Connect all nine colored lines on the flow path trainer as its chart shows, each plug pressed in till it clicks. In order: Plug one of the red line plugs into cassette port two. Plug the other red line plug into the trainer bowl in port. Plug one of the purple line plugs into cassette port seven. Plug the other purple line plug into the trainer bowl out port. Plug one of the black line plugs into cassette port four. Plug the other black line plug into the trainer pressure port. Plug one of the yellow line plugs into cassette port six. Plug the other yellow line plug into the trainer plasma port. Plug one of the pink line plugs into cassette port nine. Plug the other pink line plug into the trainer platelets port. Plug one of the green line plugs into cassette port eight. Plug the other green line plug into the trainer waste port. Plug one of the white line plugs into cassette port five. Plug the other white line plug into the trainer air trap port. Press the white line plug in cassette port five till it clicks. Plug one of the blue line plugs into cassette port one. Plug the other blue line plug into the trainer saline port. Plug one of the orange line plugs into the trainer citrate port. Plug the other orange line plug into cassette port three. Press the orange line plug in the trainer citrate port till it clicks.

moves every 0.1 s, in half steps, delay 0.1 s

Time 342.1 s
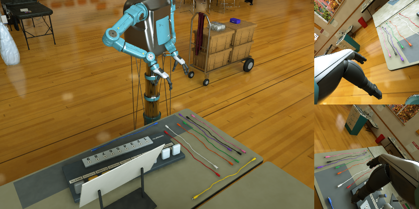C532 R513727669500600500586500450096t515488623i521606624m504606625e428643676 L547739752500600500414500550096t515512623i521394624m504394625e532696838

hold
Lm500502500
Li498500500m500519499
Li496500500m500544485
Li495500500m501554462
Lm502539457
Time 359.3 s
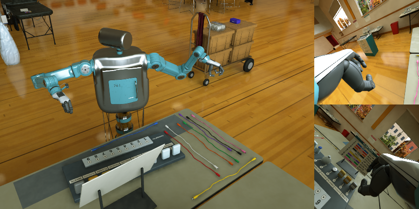C532 R379718569524593472559463429015t517526606i517568608m506543574e310708651 L610721697518594471402519498015t517474607i517432608m506456575e548737746

L537494550501460508500
L537492550501460508500
L537492550499462508500
L539494549501462508500
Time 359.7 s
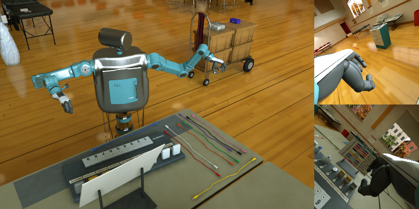C532 R379718569524593472559463429015t517526606i517568608m506543574e310708651 L618720707520595476405512471015t517474607i517432608m506456575e551732745

L539494549501462508500
L539494549501460508500
L537494550501460508500
L537492550501462508500e520462495
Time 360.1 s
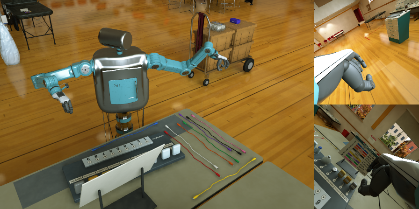C532 R379718569524593472559463429015t517526606i517568608m506543574e310708651 L626719717519596480415507448015t517474607i517432608m506456575e556727744

L537492550501462508500
L539494549501462508500
L539494549501462508500
L539494549501462508500
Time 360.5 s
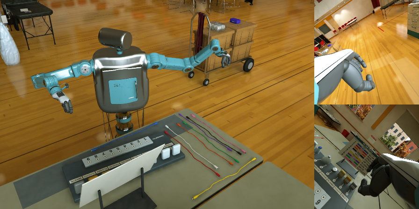C532 R379718569524593472559463429015t517526606i517568608m506543574e310708651 L635717729518597486435500424015t517474607i517432608m506456575e560718741

L535494546500464506500
L531494538500470506500
L522496527500480504500
L513498515500488502500
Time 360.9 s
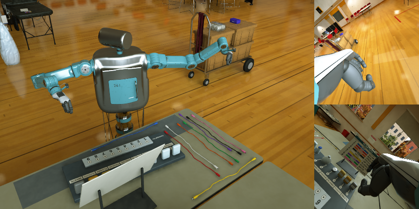C532 R379718569524593472559463429015t517526606i517568608m506543574e310708651 L641716738515598489454497411015t517474607i517432608m506456575e565709736

L507498508502494500500
hold
hold
hold
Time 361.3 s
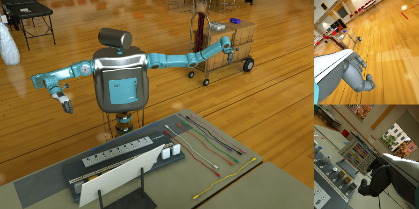C532 R379718569524593472559463429015t517526606i517568608m506543574e310708651 L644716741514599490462497408015t517474607i517432608m506456575e566706734

hold
hold
R502500500 L502500502
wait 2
L500500500
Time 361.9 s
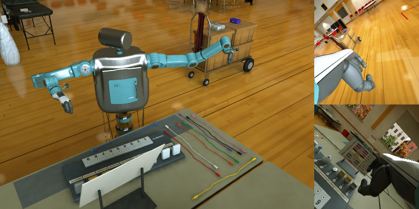C532 R379718569524593472559463429015t517526606i517568608m506543574e309707651 L644716741514599491461497408015t517474607i517432608m506456575e566706734

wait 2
B503500493
B508500480
B513498465
B518497453
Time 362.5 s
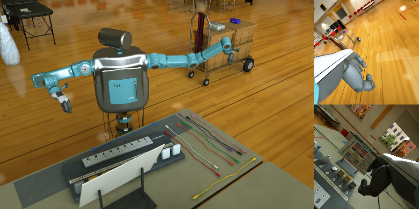C532 R377718569523593471558463428015t517526606i517568608m506543574e308707653 L645716738514598490460497408015t517474607i517432608m506456575e567706729

B523496443
B526496435
B528495429
B529495426
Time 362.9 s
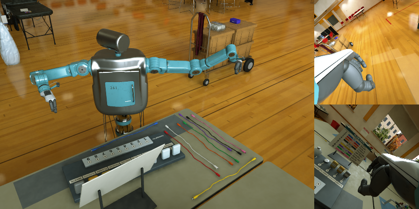C532 R358718571519593468547463420015t517526606i517568608m506543574e302708665 L648716697513598488447497415015t517474607i517432608m506456575e570706698

B528495427
B527495431
B524495438
L500500502498500500500 B521496447
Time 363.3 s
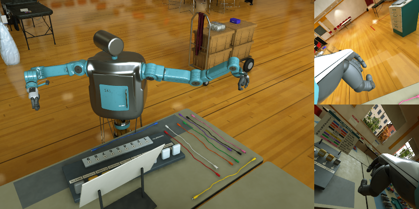C532 R328718579511593464526463411015t517526606i517568608m506543574e297708683 L639716630509599486428497431015t517474607i517432608m506456575e565706655

B516497458
B511498471
B505499486
hold
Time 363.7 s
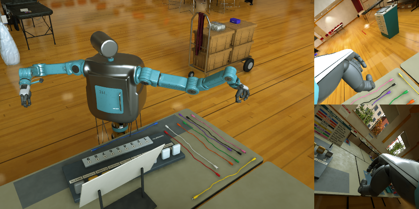C532 R312718587506593463513463408015t517526606i517568608m506543574e295708694 L628716596508598484419497441015t517474607i517432608m506456575e558706631

hold
hold
hold
hold
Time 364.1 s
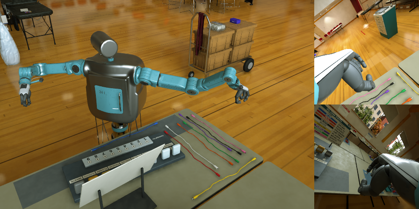C532 R312718588505593463513463408015t517526606i517568608m506543574e295707694 L628716596507598484419496442015t517474607i517432608m506456575e558707630

R500506500 L500506500e498510494
R500518500e500532494 L500518500e493530478
R500536498e501558488 L500534498e490550469
R500552496e503574486 L500548496e488562467
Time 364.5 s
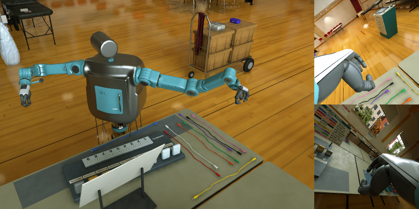C532 R312720588505593463513463408015t517526606i517568608m506543574e295710694 L628717596507598484419496442015t517474607i517432608m506456575e557709629

R500556498e503576488 L500554498502500500500e488564469
R500554500502500500500e503574490 L500552500e488562471
R500546500e501566488 L500546500e488556471
R500540500500500500500e501562490 L500542500e490552471
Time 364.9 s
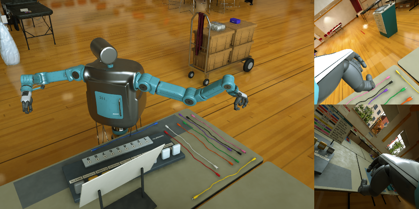C532 R312731587506593464513463408015t517526606i517568608m506543574e296726691 L627728595507599484419497442015t517474607i517432608m506456575e555722622

R500542502e501564490 L500542500e488552469
R500534502e501560488 L500536502e490546467
R500518502e499542490 L500522502e490530471
Le493512480
